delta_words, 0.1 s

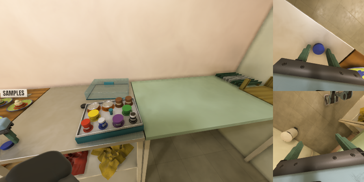R 422 112 -93, 0 100 0, -87 0 49, 110. L -585 431 241, 0 100 0, -87 0 -49, 53. Base. Head 30 32. Camera 449, 0 53 85, 100 0 0

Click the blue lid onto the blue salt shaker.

R right 0 L down 4 tipaway 0 B500500500
